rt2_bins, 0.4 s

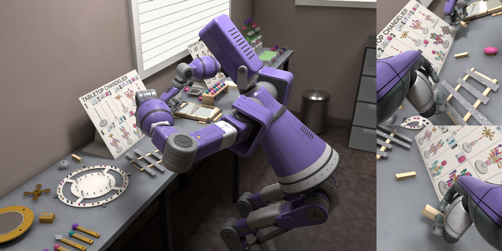R 556 -107 77, -6 -3 -100, 70 71 -6, 2, tips 18 34 106, 18 57 109, 7 45 65, -11 42 57. L 467 232 151, 4 -2 -100, -70 71 -4, 11, tips 18 -29 107, 18 -66 108, 6 -44 74, -10 -41 66. Base. Camera -281 1309 827, 41 -79 -45, -89 -45 -3

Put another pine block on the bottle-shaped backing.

0 151 61 129 115 138 46 254 128 128 128 128 128 128 128 128 128 128 128 128 128 128 128 128 128 128 226 128 128 128 128 128 128 128 128 128 128 128 128 128 128 128
